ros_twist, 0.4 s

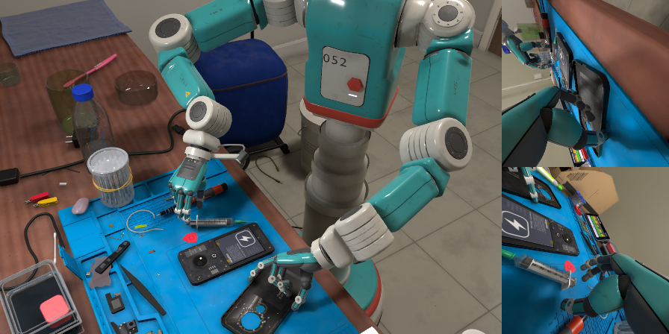R 430 -140 29, 21 4 -98, 97 6 21, 36, tips 9 3 82, 14 55 82, 3 44 83, -7 28 37, -15 27 34. L 499 57 9, 63 -8 -78, 23 97 8, 39, tips 10 -6 82, 13 -23 71, 3 -85 79, -6 -20 52, -12 -21 48. Camera 867 194 608, -67 -34 -66, -45 89 0

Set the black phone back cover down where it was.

right_twist: {linear: {x: 0.000, y: 0.000, z: 0.000}, angular: {x: 0.00, y: 0.00, z: 0.00}}
right_gripper: {position: 0.036}
right_thumb: {thumb_x: 0.000, thumb_y: 0.000, thumb_z: 0.000}
right_index: {index_x: 0.000, index_y: 0.000, index_z: 0.000}
right_middle: {middle_x: 0.000, middle_y: 0.000, middle_z: 0.000}
right_ring: {ring_x: 0.000, ring_y: 0.000, ring_z: 0.000}
right_little: {little_x: 0.000, little_y: 0.000, little_z: 0.000}
left_twist: {linear: {x: 0.000, y: 0.000, z: 0.000}, angular: {x: 0.00, y: 0.00, z: 0.00}}
left_gripper: {position: 0.041}
left_thumb: {thumb_x: -0.005, thumb_y: 0.018, thumb_z: 0.003}
left_index: {index_x: 0.000, index_y: 0.000, index_z: 0.000}
left_middle: {middle_x: -0.001, middle_y: -0.025, middle_z: -0.012}
left_ring: {ring_x: 0.000, ring_y: 0.000, ring_z: 0.000}
left_little: {little_x: 0.000, little_y: 0.000, little_z: 0.000}
